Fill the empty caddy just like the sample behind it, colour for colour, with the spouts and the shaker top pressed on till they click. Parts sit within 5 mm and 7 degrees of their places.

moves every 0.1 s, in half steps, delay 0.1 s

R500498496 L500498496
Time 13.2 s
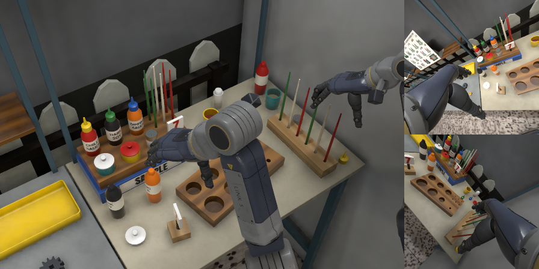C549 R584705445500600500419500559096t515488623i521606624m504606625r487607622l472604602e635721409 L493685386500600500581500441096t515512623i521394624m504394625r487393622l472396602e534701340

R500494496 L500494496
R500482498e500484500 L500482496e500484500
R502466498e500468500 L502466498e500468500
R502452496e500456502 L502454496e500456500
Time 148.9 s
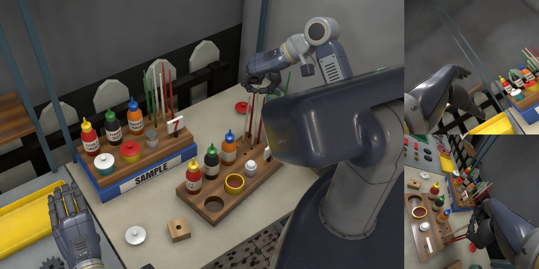C549 R537707467490600501401490511000t518536606i519552608m506543568r490540561l480538555e598708418 L437710376465550579520587454096t515512623i521394624m504394625r487393622l472396602e510732271

hold
hold
hold
R502498498
hold
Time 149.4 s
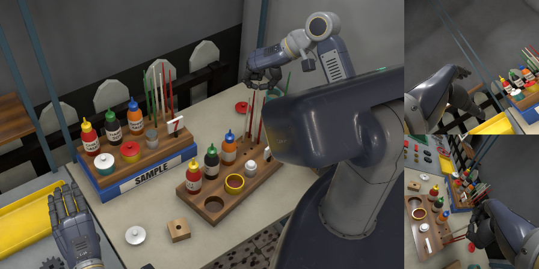C549 R537706467490599501401490511000t518536606i519552608m506543568r490540561l480538555e598708418 L437710376465550579520587454096t515512623i521394624m504394625r487393622l472396602e510732271

hold
hold
R500506498
R500516498
R502526498
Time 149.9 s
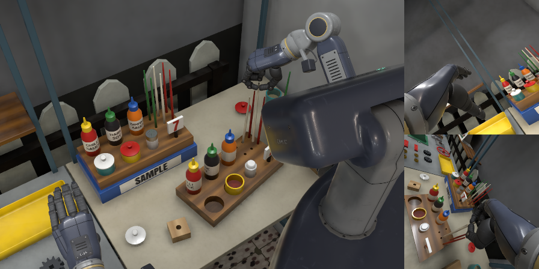C549 R537708467490599501401490511000t518536606i519552608m506543568r490540561l480538555e598709417 L437710376465550579520587454096t515512623i521394624m504394625r487393622l472396602e510732271

R502530498
R500528498
R500524498
R502522496
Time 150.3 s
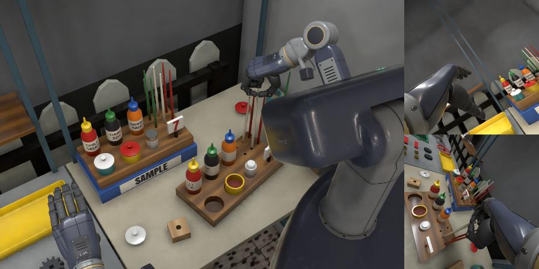C549 R537714468490599501401490511000t518536606i519552608m506543568r490540561l480538555e597712414 L437710376465550579520587454096t515512623i521394624m504394625r487393622l472396602e510732271

R502518496
hold
hold
R500498498
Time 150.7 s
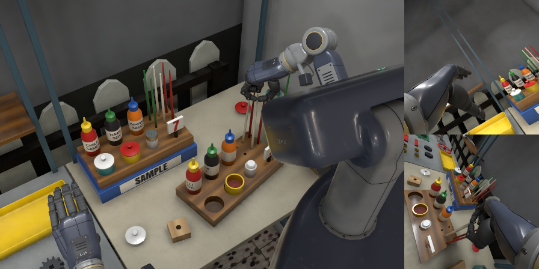C549 R537717468490599501401490511000t518536606i519552608m506543568r490540561l480538555e597713413 L437710376465550579520587454096t515512623i521394624m504394625r487393622l472396602e510732271

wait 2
R502504494502500500500t500501500i500499500m500500506r500500505l499501505
R504510492504500500500m500500505r500500504l499501504
R503514490504500502500
R501516490504500502500m500501500r500501500l500501500
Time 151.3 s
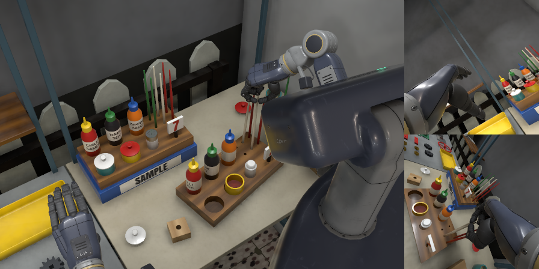C549 R537719467490599503401489510000t518536606i519552608m506543572r490540564l479539558e596715410 L437710376465550579520587454096t515512623i521394624m504394625r487393622l472396602e510732271

R502516492
R502514494502500500500
R502510496
R502504496
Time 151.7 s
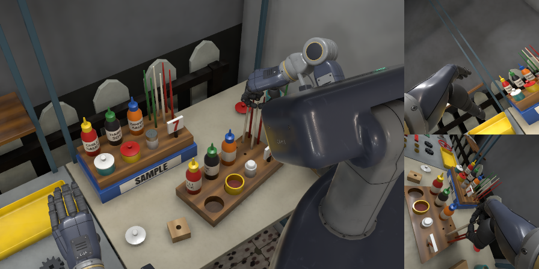C549 R538722466489599504401489510000t518536606i519552608m506544572r490541564l478539558e596717407 L437710376465550579520587454096t515512623i521394624m504394625r487393622l472396602e510732271

R502502496
hold
R500500498
hold
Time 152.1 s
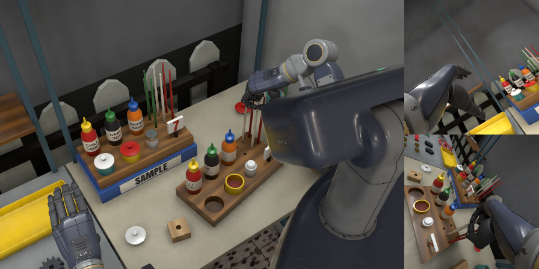C549 R538723466489599504401489510000t518536606i519552608m506544572r490541564l478539558e595718407 L437710376465550579520587454096t515512623i521394624m504394625r487393622l472396602e510732271

hold
hold
hold
hold
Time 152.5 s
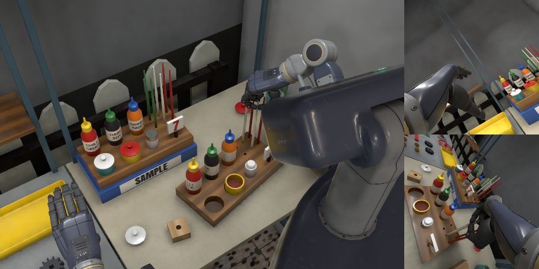C549 R538723466489599504401489510000t518536606i519552608m506544572r490541564l478539558e595718407 L437710376465550579520587454096t515512623i521394624m504394625r487393622l472396602e510732271

R502498498
R504498498t500500499i500499500
R504496498t500498500i500502500
R502492496t500497500i500503500
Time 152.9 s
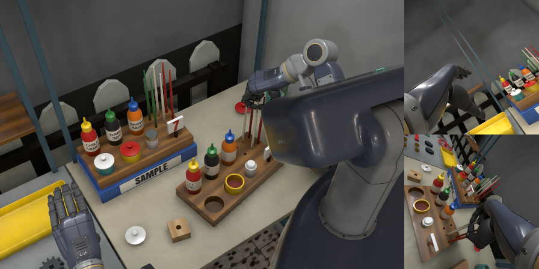C549 R538723466489599504401489510000t518536606i519552608m506544572r490541564l478539558e596718407 L437710376465550579520587454096t515512623i521394624m504394625r487393622l472396602e510732271

R500476496t500495500i499505500e511488511
R500458498t499491501i498513500m500500501r500500501l500500501
R504446502500506500500t500493501m500500502
R508442505500512500500t500497500
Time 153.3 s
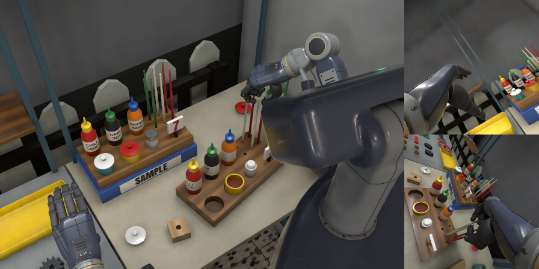C549 R538715466489599505401489512011t517528607i518563608m506544573r490541565l478539559e598714411 L437710376465550579520587454096t515512623i521394624m504394625r487393622l472396602e510732271

R517454519498524500500r500499501
R526474532496532502500m500500501l501500501
R537492548496536502500
R544502559498538500500
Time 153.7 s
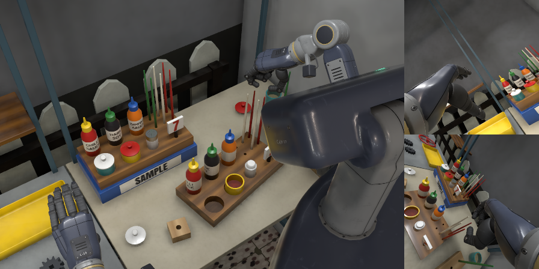C549 R544709474490599504406489533012t518528606i517566608m506544574r490540566l479539560e599711414 L437710376465550579520587454096t515512623i521394624m504394625r487393622l472396602e510732271

R546506565498538500500e512488505
R546502565498538500500
R550496561498538500500
R552492557498538500500
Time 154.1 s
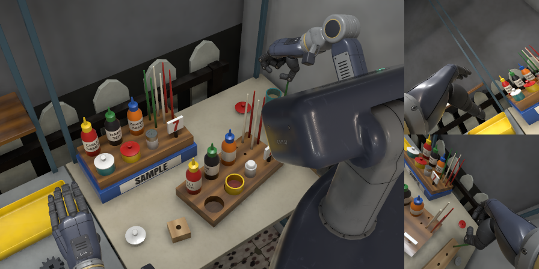C549 R554710488491599505420490559012t518528606i517566608m506544574r490540566l479539560e601708416 L437710376465550579520587454096t515512623i521394624m504394625r487393622l472396602e510732271

R551492549498536500500
R544492537498534500500
R531500520500524500500
R514510507500514500500
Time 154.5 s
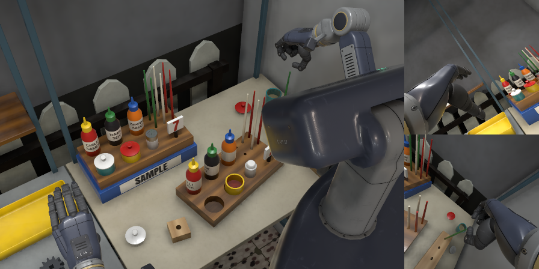C549 R563709497491600505436491576012t518528606i517566608m506544574r490540566l479539560e602706417 L437710376465550579520587454096t515512623i521394624m504394625r487393622l472396602e510732271

R506510500
hold
hold
hold
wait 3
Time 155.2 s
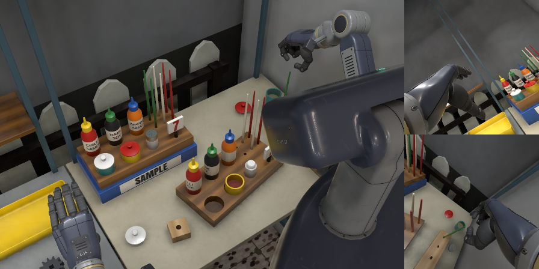C549 R564710497491600505438491578012t518528606i517566608m506544574r490540566l479539560e602707416 L437710376465550579520587454096t515512623i521394624m504394625r487393622l472396602e510732271

R498508498t500505500i501494499
R498522498
R498536496i501495500e497514484
R500542496i501495500
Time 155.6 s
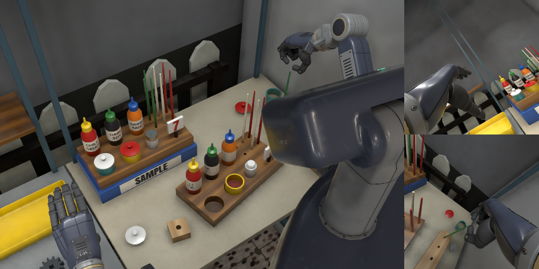C549 R563715497492600505438491578005t518532606i518561608m506544574r490540566l479539560e601709414 L437710376465550579520587454096t515512623i521394624m504394625r487393622l472396602e510732271

R502536498i500495500
R500528498t500501500i500495500
R500514496t500503500i500495500
Rt500504500i501495500
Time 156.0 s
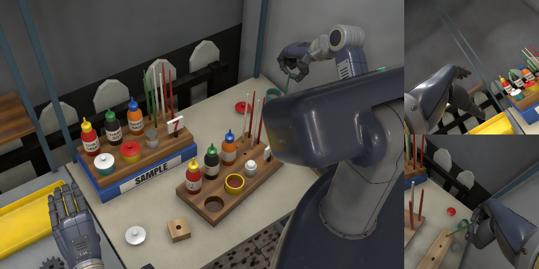C549 R563722497491600505438491578001t518534606i519556608m507544574r490540566l479539560e600712412 L437710376465550579520587454096t515512623i521394624m504394625r487393622l472396602e510732271

Rt500504500i501495500
Rt500503500
Rt500499499i500499499
Rt500502498i500497497m500500498r500500499l500500498
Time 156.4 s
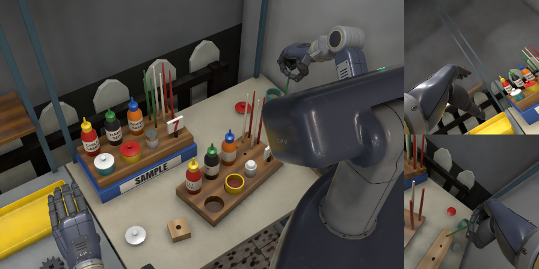C549 R564722497491600505438491578000t518536607i519552609m507544574r490540566l479539560e600712412 L437710376465550579520587454096t515512623i521394624m504394625r487393622l472396602e510732271

Rt501504497i501495496m500500497r500500497
Ri501496498m500500497l501500497
Rt501505498i501495498m500500497r500500497
Rm500500497r500500497l501500498
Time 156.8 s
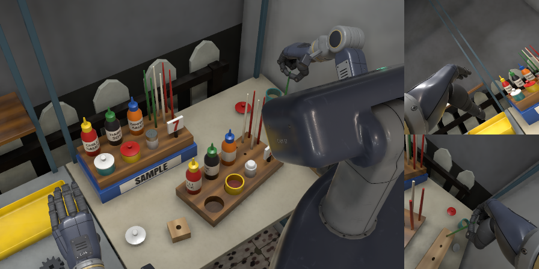C549 R564722497491600505438491578000t518536606i520551607m507544571r490540563l479539557e600712412 L437710376465550579520587454096t515512623i521394624m504394625r487393622l472396602e510732271

Ri500496498m500500497l501499499
Rl501499499
Rl501499499
hold
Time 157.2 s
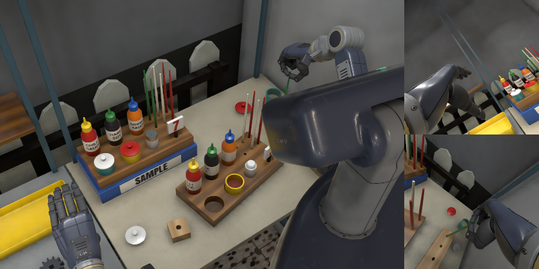C549 R564722497491600505438491578000t518536606i519551608m507544568r491540561l480538555e600712412 L437710376465550579520587454096t515512623i521394624m504394625r487393622l472396602e510732271

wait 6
R502480498
R502460498
R502444498
R502436494
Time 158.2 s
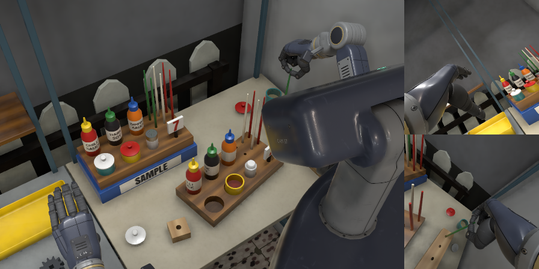C549 R564716497491600505438491578000t518536606i519551608m507544568r491540561l480538555e601709414 L437710376465550579520587454096t515512623i521394624m504394625r487393622l472396602e510732271

R501436480
R502440460e518484503
R502442434e521494489
R501444412500500498500e519502481
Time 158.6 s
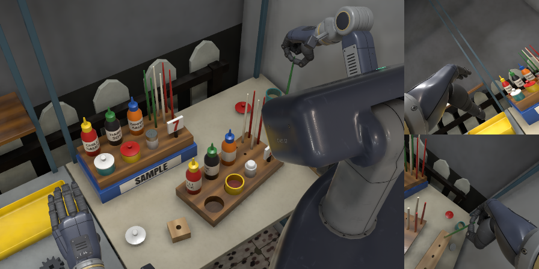C549 R564703492492600505438491578000t518536606i519551608m507544568r491540561l480538555e605705415 L437710376465550579520587454096t515512623i521394624m504394625r487393622l472396602e510732271

R500450402e515508479
R498456398500500500500e513508479
R492458398500500500500e511504485
R484460403e510498493
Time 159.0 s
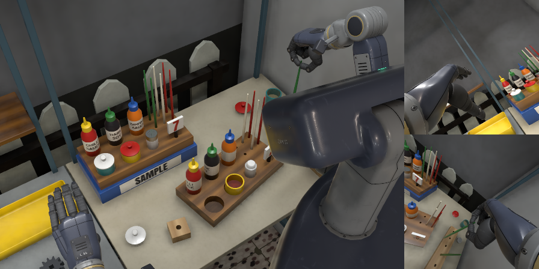C549 R564693471492599507438490578000t518536606i519551608m507544568r491540561l480538555e608707411 L437710376465550579520587454096t515512623i521394624m504394625r487393622l472396602e510732271

R473468420e504492504
R460476440500498500500
R446484465
R433492488500500498500
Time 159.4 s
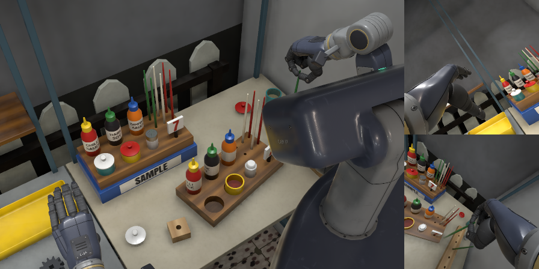C549 R557687456493599507438490578000t518536606i519551608m507544568r491540561l480538555e607705414 L437710376465550579520587454096t515512623i521394624m504394625r487393622l472396602e510732271

R419500513
R410510530e477478542
R412526537e486482529
R422538539e477498517
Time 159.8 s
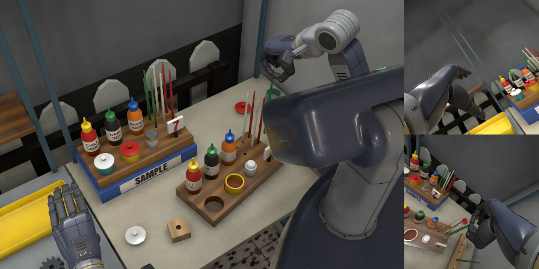C549 R539688460494600507438491578000t518536606i519551608m507544568r491540561l480538555e602701422 L437710376465550579520587454096t515512623i521394624m504394625r487393622l472396602e510732271

R442550532e474520500
R461558522504500500500e481534483
R481554511e490536475
R494540502
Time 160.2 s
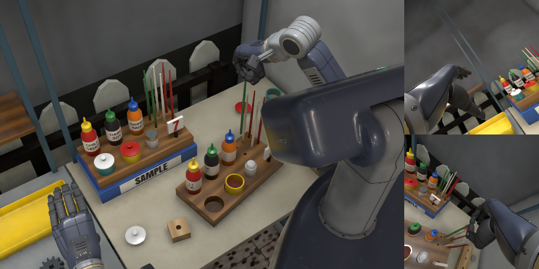C549 R527699467495600507438491578000t518536606i519551608m507544568r491540561l480538555e598706420 L437710376465550579520587454096t515512623i521394624m504394625r487393622l472396602e510732271

R500522498
hold
hold
hold
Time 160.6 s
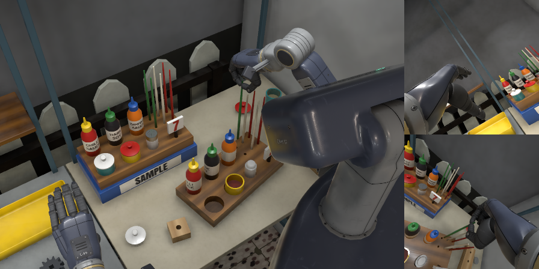C549 R527704467494600508438490578000t518536606i519551608m507544568r491540561l480538555e597708418 L437710376465550579520587454096t515512623i521394624m504394625r487393622l472396602e510732271

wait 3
R500508500
R498518502
R498530502
R498536500
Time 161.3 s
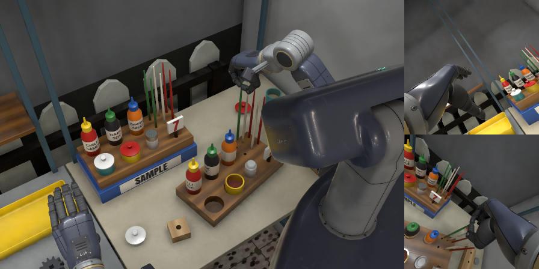C549 R526707468494600508438490578000t518536606i519551608m507544568r491540561l480538555e597710416 L437710376465550579520587454096t515512623i521394624m504394625r487393622l472396602e510732271

R500534498
R502526498
R500522498
R500520498
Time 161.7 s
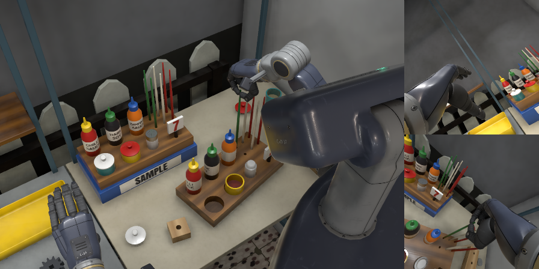C549 R526714468494600508438490578000t518536606i519551608m507544568r491540561l480538555e596715411 L437710376465550579520587454096t515512623i521394624m504394625r487393622l472396602e510732271

hold
R502502496
hold
hold
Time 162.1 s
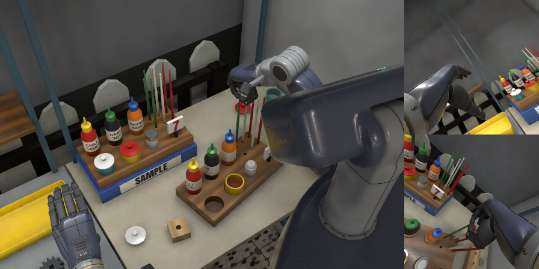C549 R526716468494600508438490578000t518536606i519551608m507544568r491540561l480538555e596716410 L437710376465550579520587454096t515512623i521394624m504394625r487393622l472396602e510732271

hold
R502504498t499501500i500499499m500500505r500501505l499501504
R502510496502500502500r500501504l499501503
R502514494t500501500m500500503r499501503e503510484
R502516494r499500500e503508484
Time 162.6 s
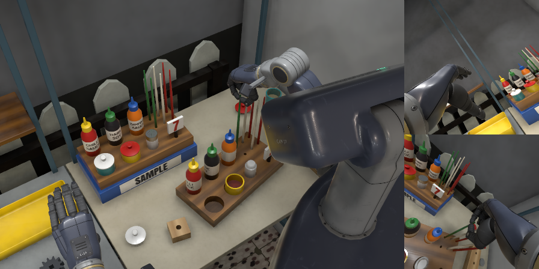C549 R526718468493599509438489577000t517536606i519552608m507543572r491540564l479539558e596717407 L437710376465550579520587454096t515512623i521394624m504394625r487393622l472396602e510732271

R502516496502500500500
R502514496
R502510496
hold
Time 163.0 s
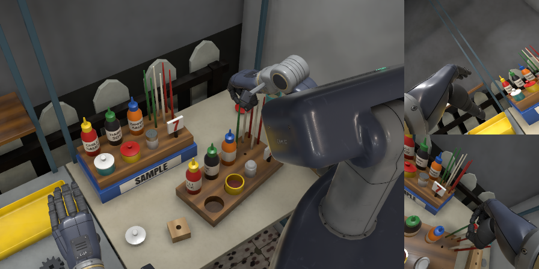C549 R526721467494599510438489577000t517536606i519552608m507544572r490540564l479539558e596719404 L437710376465550579520587454096t515512623i521394624m504394625r487393622l472396602e510732271

R500502498
hold
hold
hold
